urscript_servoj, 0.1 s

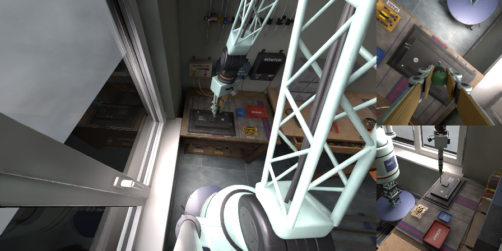R joints -8 32 130 0 18 157, 599 79 247, 0 0 -100, -52 86 0, 30. Torso joints 211. Camera 49 217 882, 54 5 -84, 9 -100 0
servoj([-0.1370, 0.5643, 2.2632, 0.0043, 0.3121, 2.7325])
rq_move(211)
set_torso([0.211])

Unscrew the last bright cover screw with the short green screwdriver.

servoj([-0.1368, 0.5728, 2.2645, 0.0040, 0.3024, 2.8286])
rq_move(254)
